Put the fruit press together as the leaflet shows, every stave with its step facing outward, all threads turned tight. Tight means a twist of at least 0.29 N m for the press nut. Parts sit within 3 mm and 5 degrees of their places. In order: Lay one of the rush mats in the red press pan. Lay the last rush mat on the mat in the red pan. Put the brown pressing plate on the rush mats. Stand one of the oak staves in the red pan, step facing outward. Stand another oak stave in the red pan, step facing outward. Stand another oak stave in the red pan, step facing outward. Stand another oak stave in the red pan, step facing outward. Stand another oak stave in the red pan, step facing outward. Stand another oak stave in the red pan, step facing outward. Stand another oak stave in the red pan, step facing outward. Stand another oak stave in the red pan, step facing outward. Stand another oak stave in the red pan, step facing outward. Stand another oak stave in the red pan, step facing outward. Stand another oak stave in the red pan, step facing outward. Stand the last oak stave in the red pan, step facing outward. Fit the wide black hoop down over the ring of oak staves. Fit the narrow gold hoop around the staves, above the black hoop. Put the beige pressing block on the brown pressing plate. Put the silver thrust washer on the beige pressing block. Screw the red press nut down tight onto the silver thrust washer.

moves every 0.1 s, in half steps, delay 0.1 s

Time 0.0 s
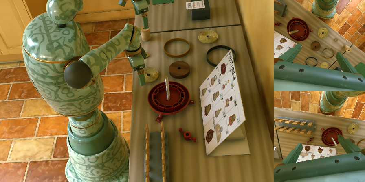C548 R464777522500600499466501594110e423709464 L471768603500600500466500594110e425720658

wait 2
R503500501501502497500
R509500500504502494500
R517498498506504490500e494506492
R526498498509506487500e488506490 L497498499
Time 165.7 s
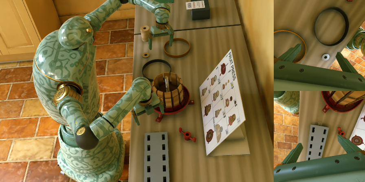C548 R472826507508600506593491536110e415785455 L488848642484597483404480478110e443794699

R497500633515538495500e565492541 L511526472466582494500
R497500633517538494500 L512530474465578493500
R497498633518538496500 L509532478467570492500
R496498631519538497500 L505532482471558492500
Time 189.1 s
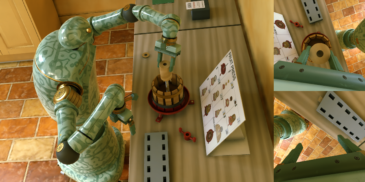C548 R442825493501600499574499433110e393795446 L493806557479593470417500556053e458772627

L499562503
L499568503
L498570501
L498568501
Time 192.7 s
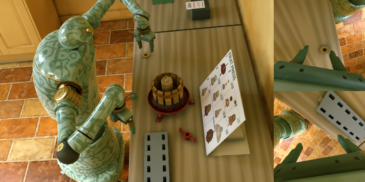C548 R442825493501600499574499433110e393795446 L467852647499600497417501556066e429790709

L491560531
L495544512
L497520504502500499500
hold
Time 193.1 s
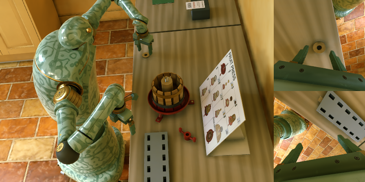C548 R442825493501600499574499433110e393795446 L464865654500600499417500556066e424796713

hold
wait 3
L502500499
hold
hold
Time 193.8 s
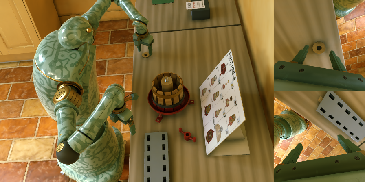C548 R442825493501600499574499433110e393795446 L464865654500600500417500556066e424796713

hold
L497518499
L496536497
L497528499
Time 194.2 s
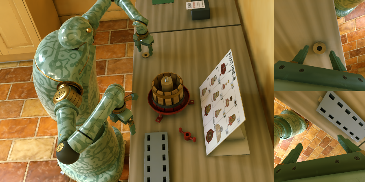C548 R442825493501600499574499433110e393795446 L464868654500600500417500556066e425798712

L497508499500500500460
L497500499500500500460
L500498500500500500460
L500500500500500500460
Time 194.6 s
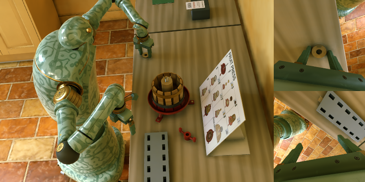C548 R442825493501600499574499433110e393795446 L464871654500600500417500556042e425798712

L500496500500500500490e503490496
L500476496500500500490
L504452485500500500490
L510438462
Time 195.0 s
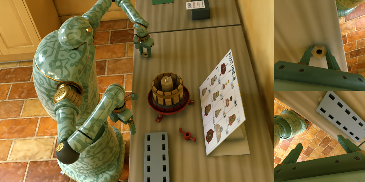C548 R442825493501600499574499433110e393795446 L464869654500600500417500556042e425796712

L516432438
L522430418
L526432403
L527436397
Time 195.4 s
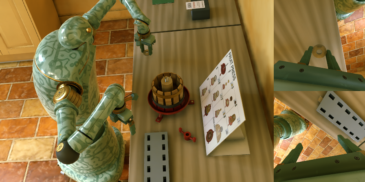C548 R442825493501600499574499433110e393795446 L468855642500600501417499556042e435789704

L526438395
L528440395
L527440393
L527440393
